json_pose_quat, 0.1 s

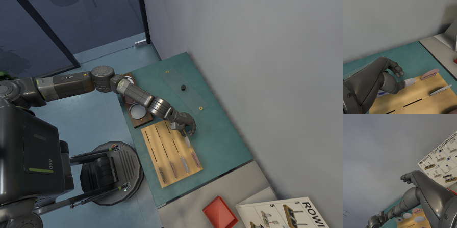R 462 -370 427, 41 90 -14, 91 -41 0, 96, tips 15 -12 123, 21 106 124, 4 106 125, -13 107 122, -28 104 102. L 611 -92 115, -6 -46 -88, -100 -2 8, 14, tips 15 -33 124, 24 -61 125, 6 -62 125, -10 -40 66, -22 -39 59. Base. Camera 472 -249 840, 13 36 -92, 93 -37 -1
{"right": {"position": [0.462, -0.370, 0.427], "rotation": [0.358, -0.634, -0.408, -0.552], "gripper": 0.096, "thumb": [0.015, -0.012, 0.123], "index": [0.021, 0.106, 0.124], "middle": [0.004, 0.106, 0.125], "ring": [-0.013, 0.107, 0.122], "little": [-0.028, 0.104, 0.102]}, "left": {"position": [0.611, -0.092, 0.115], "rotation": [0.195, 0.699, -0.673, 0.142], "gripper": 0.014, "thumb": [0.015, -0.033, 0.124], "index": [0.024, -0.061, 0.125], "middle": [0.006, -0.062, 0.125], "ring": [-0.010, -0.040, 0.066], "little": [-0.022, -0.039, 0.059]}, "base": [0.000, 0.000, 0.000]}

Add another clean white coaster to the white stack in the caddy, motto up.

{"right": {"rotation": [0.358, -0.633, -0.407, -0.552]}, "left": {"position": [0.611, -0.095, 0.108], "little": [-0.021, -0.040, 0.058]}}
